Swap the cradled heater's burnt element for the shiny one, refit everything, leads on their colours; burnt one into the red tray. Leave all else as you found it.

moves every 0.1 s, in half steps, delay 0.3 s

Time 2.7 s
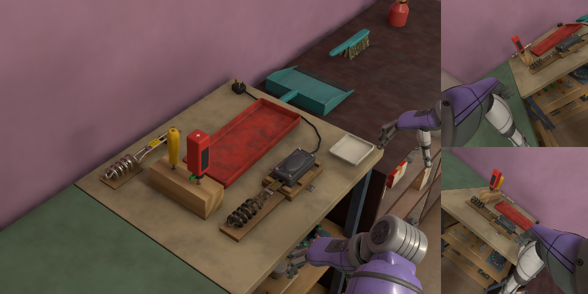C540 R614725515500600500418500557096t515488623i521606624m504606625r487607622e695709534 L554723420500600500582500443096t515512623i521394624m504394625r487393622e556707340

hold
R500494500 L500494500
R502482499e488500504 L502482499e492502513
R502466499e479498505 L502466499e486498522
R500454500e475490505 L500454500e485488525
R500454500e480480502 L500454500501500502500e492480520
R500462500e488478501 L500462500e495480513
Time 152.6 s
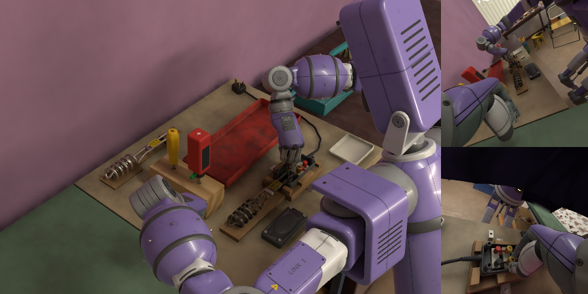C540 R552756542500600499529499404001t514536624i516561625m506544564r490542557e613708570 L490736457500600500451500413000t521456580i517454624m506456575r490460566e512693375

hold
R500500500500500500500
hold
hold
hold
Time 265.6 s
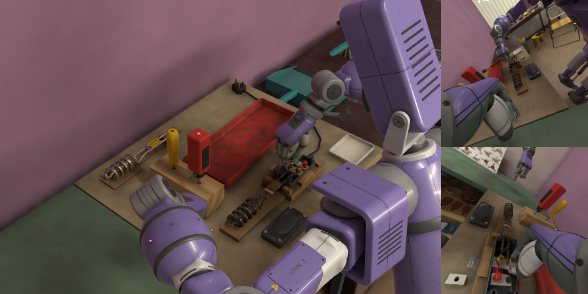C540 R552756542501600500415500448002t515534624i516559626m506544569r490540561e643704574 L490736457500600500451500413000t521456580i517454624m506456575r490460566e512693375

R500500500500426500500m500500497r500501498e441506499
R500500500499428503500
R498500501499454503500
R500500500m500501499r500501499
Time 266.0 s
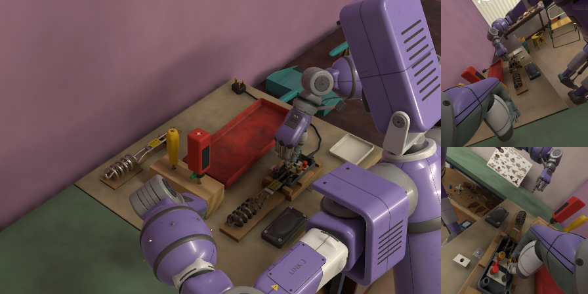C540 R552756542501600500439500421002t515534624i516559625m506544566r490541557e636707574 L490736457500600500451500413000t521456580i517454624m506456575r490460566e512693375

R500498500
R500496500
R500494500
R500494500
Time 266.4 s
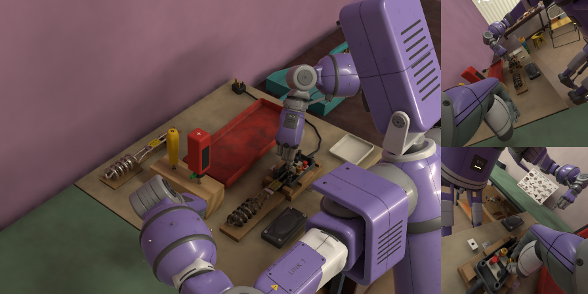C540 R552756542500600499469499405002t515534624i516559625m506544564r490542556e629708573 L490736457500600500451500413000t521456580i517454624m506456575r490460566e512693375

R500496500
hold
hold
R500498500
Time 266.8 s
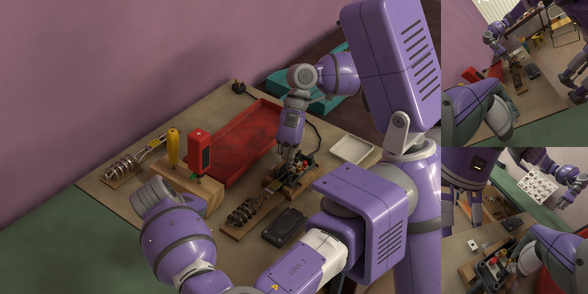C540 R552755542500600500469500405003t515534624i516559625m506545563r490543555e629707574 L490736457500600500451500413000t521456580i517454624m506456575r490460566e512693375

R500494500
R500492500
R500490500
R500488500
R499488498502498499500
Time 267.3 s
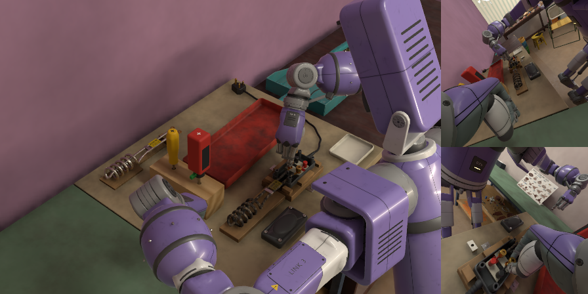C540 R552754542500600500469500405003t515534624i516559625m506545563r490543555e629707574 L490736457500600500451500413000t521456580i517454624m506456575r490460566e512693375

R502488489502490499500
R507490475500480500500
R514494457500466500500e479496498
R517498440500454500500e465496495
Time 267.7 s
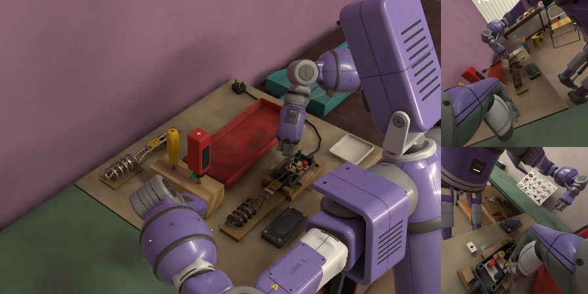C540 R552751542500600500470500405003t515534624i516559625m506545563r490543555e628706574 L490736457500600500451500413000t521456580i517454624m506456575r490460566e512693375

R519500429499444498500e454498493
R519506426499442498500
R518526431498456501500
R518548439498472501500
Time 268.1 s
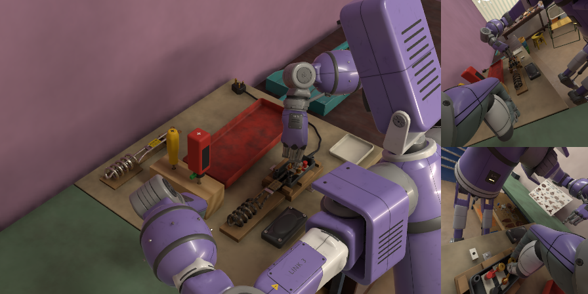C540 R555750533500600500493500400003t515534624i516559625m506545563r490543555e624705573 L490736457500600500451500413000t521456580i517454624m506456575r490460566e512693375

R514558457
R507554478
R503540493500500500500
R500526500e499506498
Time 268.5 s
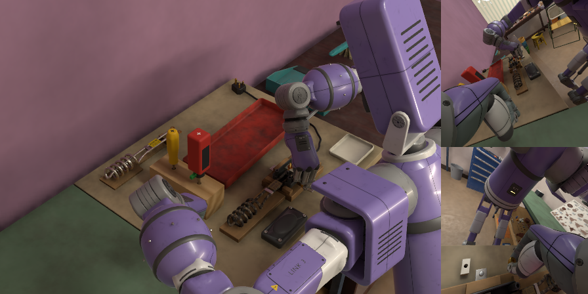C540 R559756518500600500526500404003t515534624i516559625m506545563r490543555e615709571 L490736457500600500451500413000t521456580i517454624m506456575r490460566e512693375

R498512501t502512496
hold
hold
hold
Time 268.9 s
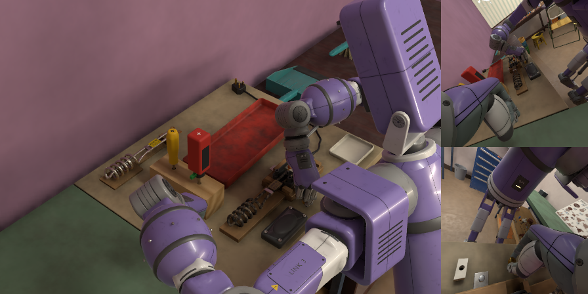C540 R560765515500600500528500404003t515534624i516559625m506545563r490543555e615713570 L490736457500600500451500413000t521456580i517454624m506456575r490460566e512693375

Rt501506498i501494498
Rt499500500i500499500
Rt500499500i500501500
Rt500499500i500502500
Rt500498500i500502500
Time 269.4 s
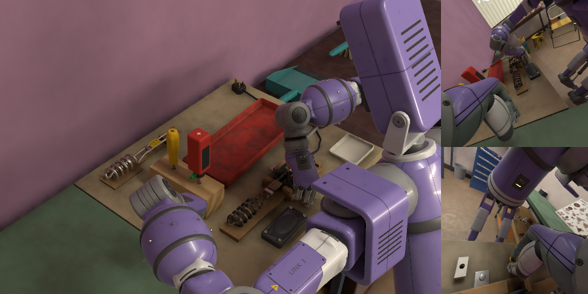C540 R560765515500600500528500404003t515534624i516559625m506545563r490543555e615713570 L490736457500600500451500413000t521456580i517454624m506456575r490460566e512693375

Rt500498500i499503500
Rt500496500i499505500m500498503r500498504
Rt500497500i499504500m500498505r500499505
Rm500499507r500499505
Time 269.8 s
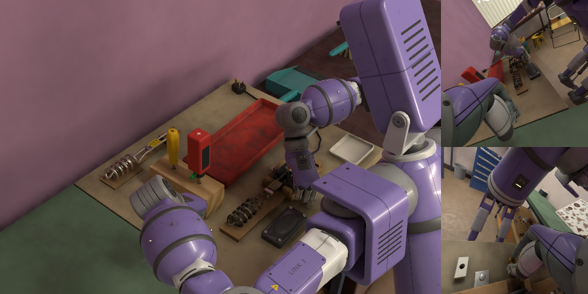C540 R560765515500600500528500404006t515532624i516561626m506545563r490543555e615713570 L490736457500600500451500413000t521456580i517454624m506456575r490460566e512693375

Rm500500506r500499506
Rm500500503r500499505
Rm500500502r500499505
R500488500m500500502
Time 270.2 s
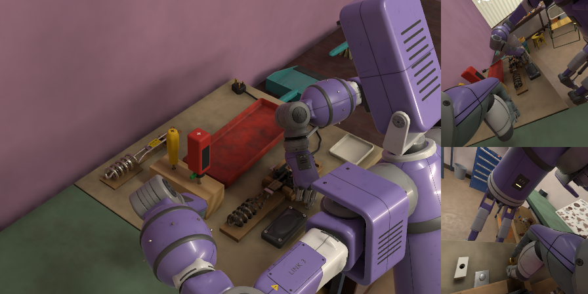C540 R560765515500600500528500404011t515528624i515566626m506543568r490542560e615713570 L490736457500600500451500413000t521456580i517454624m506456575r490460566e512693375

R500468500
R499450503500506500500m500500502
R498440508500516500500m500501502
R498450518499530498500
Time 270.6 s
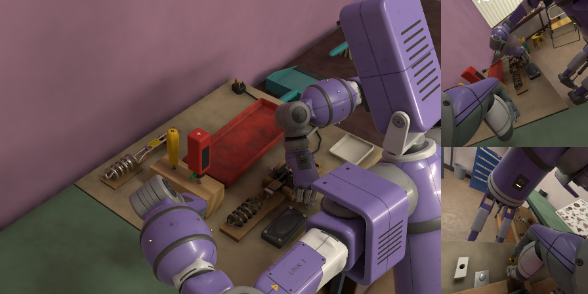C540 R560764515500600500528500404011t515528624i515566626m507543571r490540566e615713570 L490736457500600500451500413000t521456580i517454624m506456575r490460566e512693375

R498474528500548500500e547480511
R497492534500560500500e562484513
R498498536500564500500
R498498536500564500500
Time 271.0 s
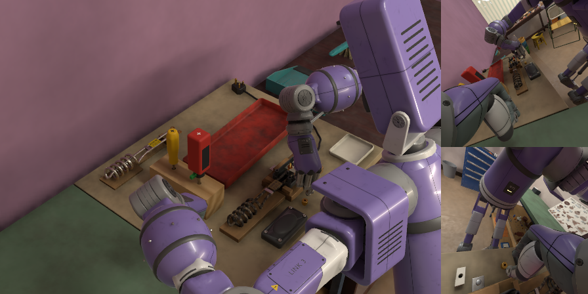C540 R559753517500600500516500401011t515528624i515566626m507543574r490540566e618708572 L490736457500600500451500413000t521456580i517454624m506456575r490460566e512693375

R496496537500566500500
R496498537500564500500
R496498537500564500500e553480500
R497498534500560500500e545478498
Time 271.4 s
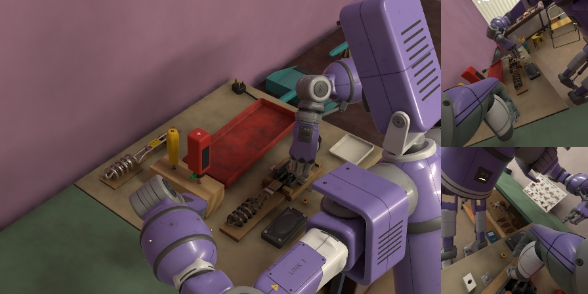C540 R559752525500600500469500405012t515528624i515566626m507544574r490540566e632705574 L490736457500600500451500413000t521456580i517454624m506456575r490460566e512693375

R498496533500558500500e538488496
R499498527500550500500e528494495
R498498521500538500500e518490497
R497500514500524500500e509492499
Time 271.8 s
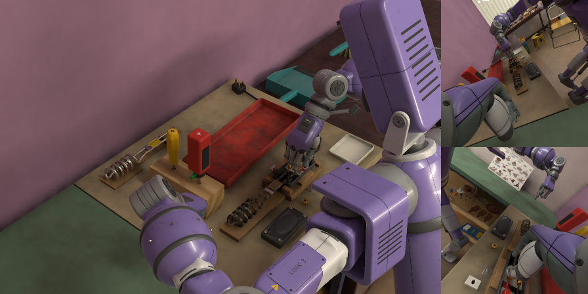C540 R558751533500600500429500429012t515528624i515566626m507544574r490540566e643702574 L490736457500600500451500413000t521456580i517454624m506456575r490460566e512693375

R499500506500510500500e504500499
hold
hold
hold
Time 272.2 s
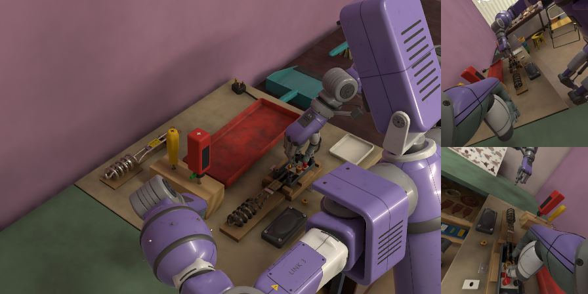C540 R557751537500600500412500453012t515528624i515566626m507544574r490540566e648701574 L490737457500600500451500413000t521456580i517454624m506456575r490460566e512693375

R500510500
R501520502
R501526502502500499500
R501526502
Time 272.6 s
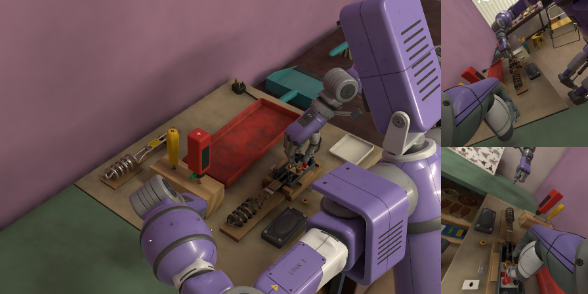C540 R557751537500600500411500454012t515528624i515566626m507544574r490540566e648701574 L490736457500600500451500413000t521456580i517454624m506456575r490460566e512693375

hold
hold
R501502502
hold
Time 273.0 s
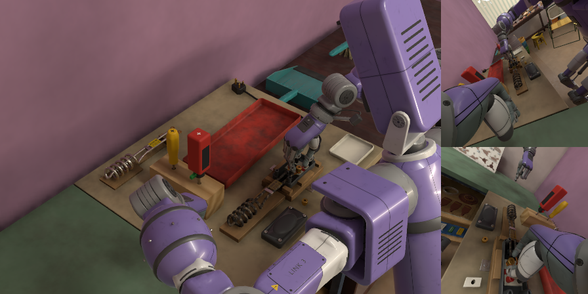C540 R557756538501600500411501454011t515528624i515566626m507544574r490540566e648703574 L490736457500600500451500413000t521456580i517454624m506456575r490460566e512693375

Rt500502500i501496500
R500504500t500505500i501493500
R501504502
R501506502500494500500t500504500i501492499
R501506502500488500500t500504500i501491499
R500500500500480500500i500497499
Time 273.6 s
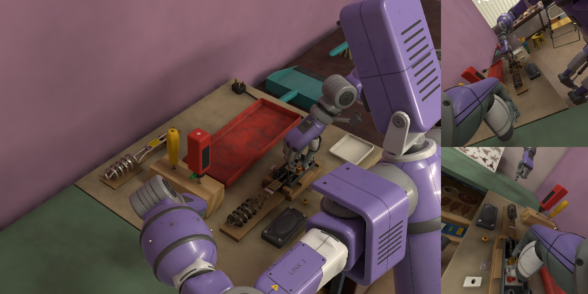C540 R557756538500600500411500454009t515530624i515565626m507544574r490540566e648703574 L490736457500600500451500413000t521456580i517454624m506456575r490460566e512693375

R500500500500474500500t500502499i501494498
R500502500500468500500t500508497i502488496m500500498r500500498
R500500500500464500500t501514495i503481494m500500497r500500497
R502500499500464500500t501516495i504480493m500500497
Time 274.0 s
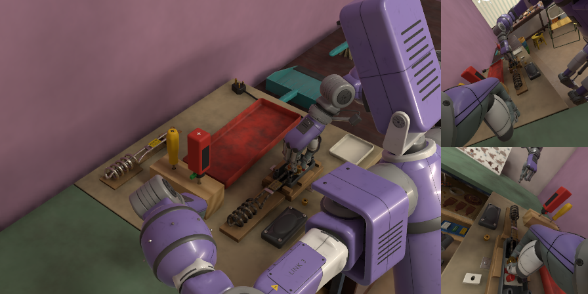C540 R557756538500600500416500446004t515533625i515561627m507544574r490540566e647704574 L490736457500600500451500413000t521456580i517454624m506456575r490460566e512693375

R502500499500464500500t501516495m500500497r500500497e477502501
R502500499499462498500m500500497r500500497
R502500499499458498500m500500497
R503500501502432499500t504515494m500500497r500500497
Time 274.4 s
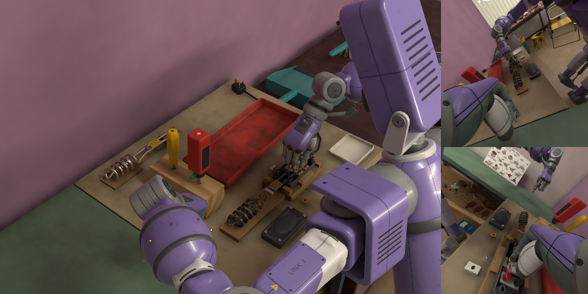C540 R557756538500600500432500427002t515534624i516559626m507544572r490540564e643706574 L490736457500600500451500413000t521456580i517454624m506456575r490460566e512693375

R501500502502404499500t505513496i500484494m500500497e416502497
R500500500500392500500t506511497i499485495m500500497r500501497
R500500500500388500500t506512496i500483493m500500497
R503500501500388500500t504511496i501485494m500500497r500501498e403494479
